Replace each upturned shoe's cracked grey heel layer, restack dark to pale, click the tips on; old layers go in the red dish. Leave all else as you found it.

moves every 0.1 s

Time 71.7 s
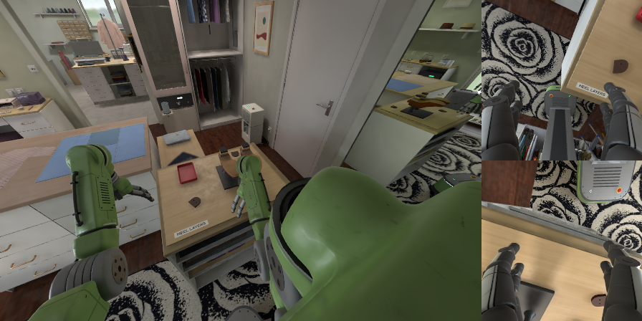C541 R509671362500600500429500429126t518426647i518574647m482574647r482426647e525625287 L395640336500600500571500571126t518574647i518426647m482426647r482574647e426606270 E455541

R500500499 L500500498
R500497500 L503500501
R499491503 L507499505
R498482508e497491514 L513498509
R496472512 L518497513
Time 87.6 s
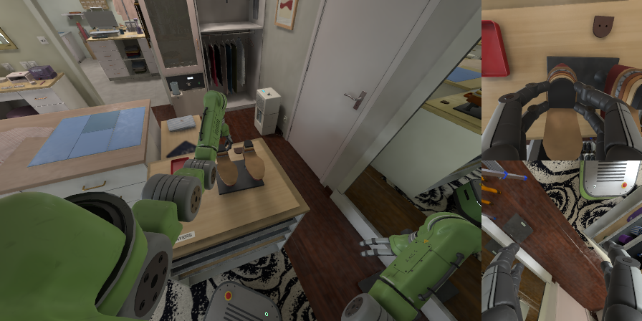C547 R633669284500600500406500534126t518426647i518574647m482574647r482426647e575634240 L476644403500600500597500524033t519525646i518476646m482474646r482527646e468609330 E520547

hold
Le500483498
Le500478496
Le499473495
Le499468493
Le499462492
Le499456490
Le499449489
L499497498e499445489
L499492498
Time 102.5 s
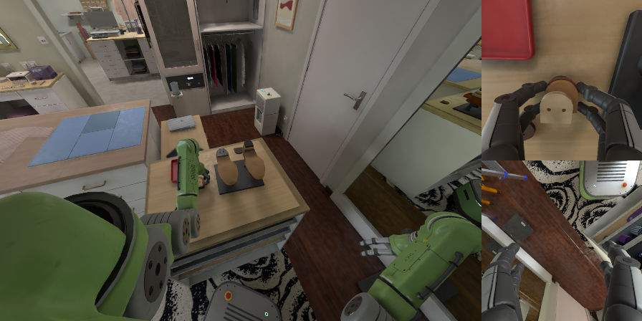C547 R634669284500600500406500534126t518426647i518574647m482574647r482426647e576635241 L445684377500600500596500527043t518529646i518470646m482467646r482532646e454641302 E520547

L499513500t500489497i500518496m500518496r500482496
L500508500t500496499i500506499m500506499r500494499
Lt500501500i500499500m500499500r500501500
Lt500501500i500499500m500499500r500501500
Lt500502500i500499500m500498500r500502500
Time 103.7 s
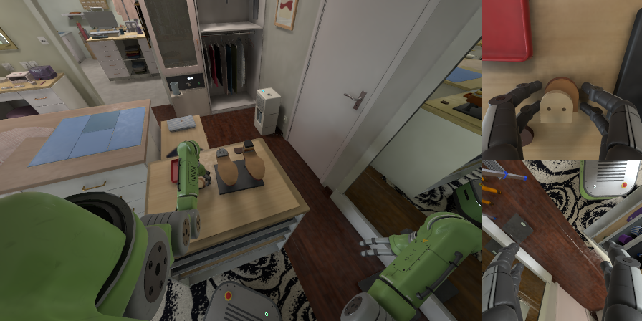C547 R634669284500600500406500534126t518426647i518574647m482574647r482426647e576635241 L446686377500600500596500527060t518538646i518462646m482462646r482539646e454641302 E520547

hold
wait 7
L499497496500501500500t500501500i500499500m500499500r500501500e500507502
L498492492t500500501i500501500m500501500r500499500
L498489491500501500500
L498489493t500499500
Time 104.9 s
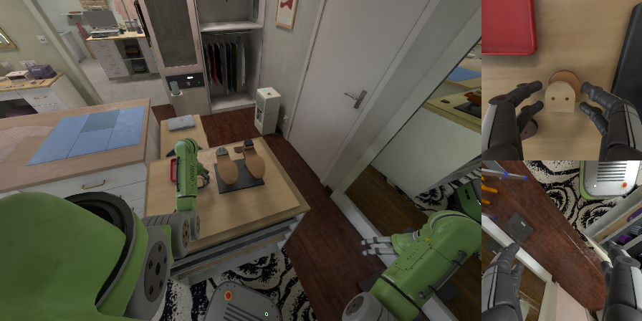C547 R634667284500600500406500534126t518426647i518574647m482574647r482426647e576634241 L445680374500600501597500526060t518538647i518462646m482462646r482539646e454642300 E520547

L499496495
hold
hold
hold
Lt500495500i500507500m500507500r500493500
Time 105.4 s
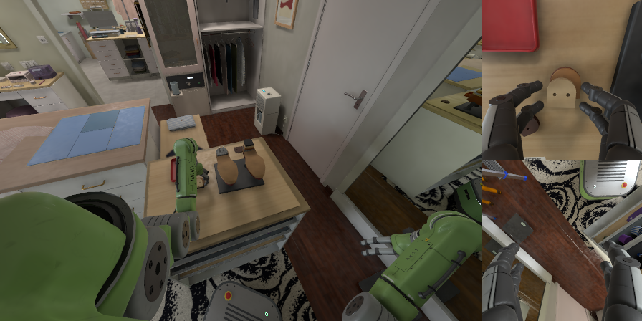C547 R634667284500600500406500534126t518426647i518574647m482574647r482426647e576634241 L445679373500600500597500525059t518538646i518462646m482462646r482538646e454642300 E520547

Lt500499500i500501500m500501500r500498500
Lt500494499i500509499m500509499r500491499
Lt500502500i500498500m500498500r500502500
hold
Lt500503501
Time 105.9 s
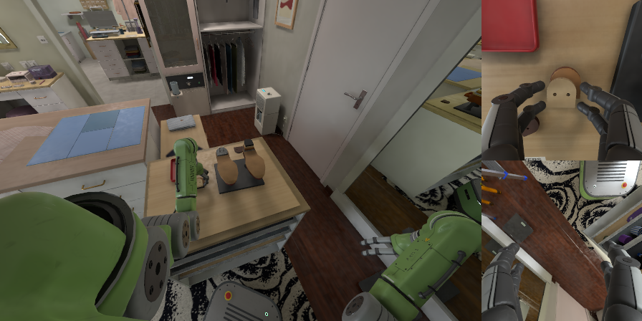C547 R634667284500600500406500534126t518426647i518574647m482574647r482426647e576634241 L445679373500600500597500525055t518536646i518465646m482465646r482535646e454642300 E520547

hold
hold
Lt500495500i500505500m500505500r500495500
L499500499
Lt500495500
L500501500t500495500i500505500m500505500r500495500
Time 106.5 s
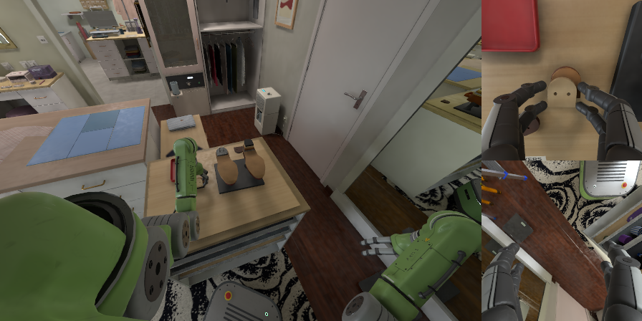C547 R634667284500600500406500534126t518426647i518574647m482574647r482426647e576634241 L445679373500600500597500525047t518531647i518469647m482469646r482532646e454642300 E520547

Lt500495500i500505500m500505500r500495500
Lt500495500i500505500m500505500
Lt500495500i500505500m500499500r500501500
Lt500498499i500503499m500504499r500497499
Lt500494498i500508498m500509498r500491498
Lt500495498i500507498
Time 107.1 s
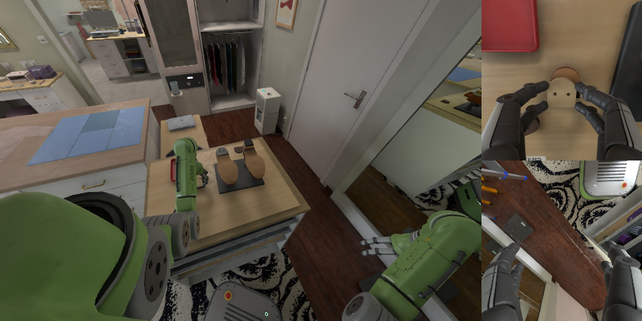C547 R634667284500600500406500534126t518426647i518574647m482574647r482426647e576634241 L445679373500600500597500525039t518527647i518472646m482470647r482530646e454642300 E520547

Li500508498m500509498
Lt500494499m500510498r500491498
hold
Lm500509498
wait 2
L500500499
L500498500
L500499503
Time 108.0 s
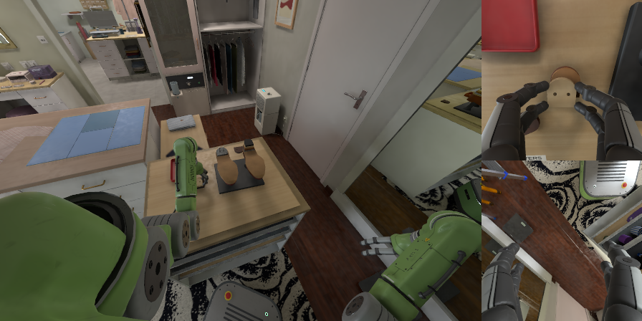C547 R634667284500600500406500534126t518426647i518574647m482574647r482426647e576634241 L445678373500600500597500525039t518527647i518473646m482471646r482529646e454642301 E520547

L501500506500499500500
L502502507500498500500
L502503507
L501502504501499500500
hold
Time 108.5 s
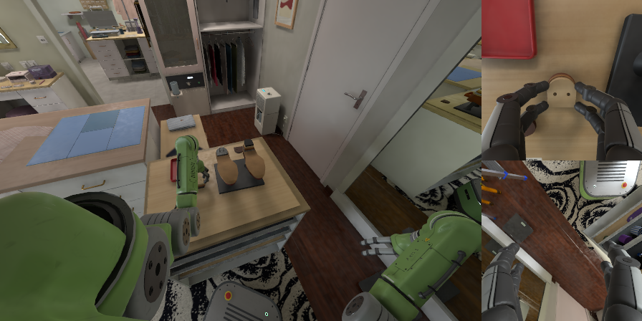C547 R634667284500600500406500534126t518426647i518574647m482574647r482426647e576634241 L446678376500600500596500528039t518527647i518473646m482471646r482529646e454641303 E520547

hold
L499502499
L499503499
hold
L500502498
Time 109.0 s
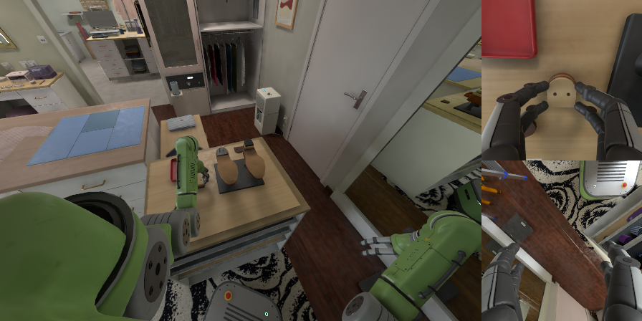C547 R634667284500600500406500534126t518426647i518574647m482574647r482426647e576634241 L445679376500600501596500528039t518527647i518473646m482471646r482529646e454641303 E520547

hold
L500501498
L500501498
hold
hold
L499499500
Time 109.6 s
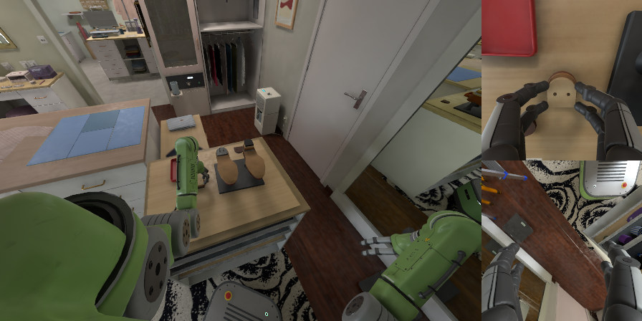C547 R634667284500600500406500534126t518426647i518574647m482574647r482426647e576634241 L446679376500600501596500528039t518527647i518473646m482471646r482529646e454641302 E520547

L499496500
L500496500
hold
L500501500
L500502501
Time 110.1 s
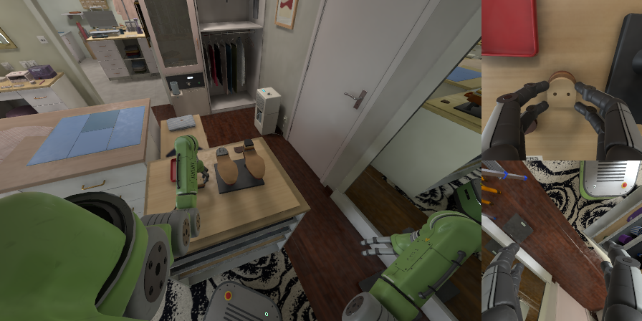C547 R634667284500600500406500534126t518426647i518574647m482574647r482426647e576634241 L446677376500600501596500528039t518527647i518473646m482471646r482529646e454641303 E520547

L500505501
L500507500
hold
L499502500
hold
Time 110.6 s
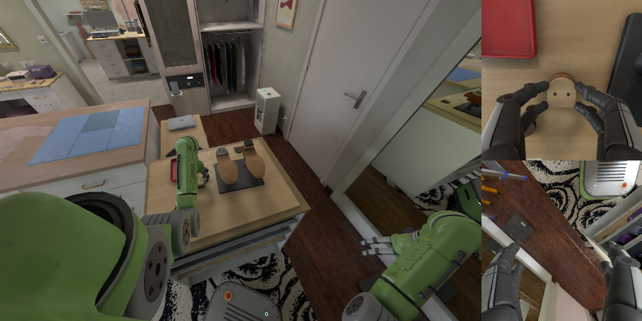C547 R634667284500600500406500534126t518426647i518574647m482574647r482426647e576634241 L445679376500600501596500528039t518527647i518473646m482471646r482529646e454641303 E520547

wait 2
Lt500497499i500504499m500505499r500496499
Lt500501500i500501500m500501500r500499500
Li500499500m500499500r500501500
Lt500502500i500498500m500498500r500502500
Lt500502500i500497500m500498500r500502500
Lt500503500i500497500m500497500r500503500
Lt500507500i500494500m500495500r500505500
Lt500506500m500496500r500504500
Lt500504500
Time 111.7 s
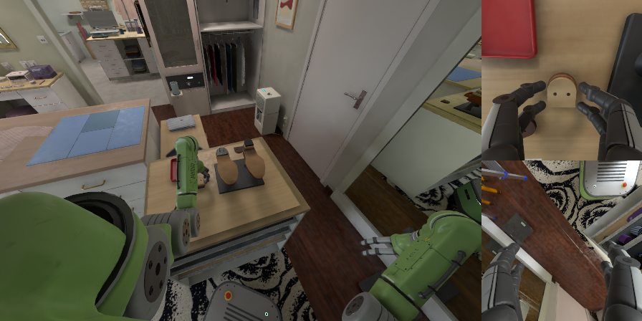C547 R634667284500600500406500534126t518426647i518574647m482574647r482426647e576634241 L445679376500600501596500528050t518534647i518467646m482466647r482534646e454641303 E520547

hold
hold
Li500499500
L500499499
L500495499
L500493500
